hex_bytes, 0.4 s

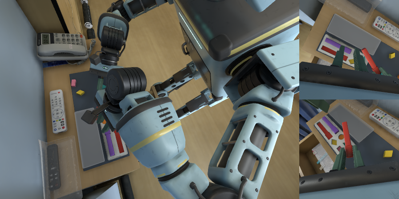R -109 524 275, -15 69 -71, -98 0 20, 20. L -85 482 143, -35 91 -22, -57 -2 82, 25. Base. Camera 721, 12 88 45, 99 -14 0

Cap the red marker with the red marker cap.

9D15B7A70AF4804511FFF7BD5E97015909EAC5AC65800800800
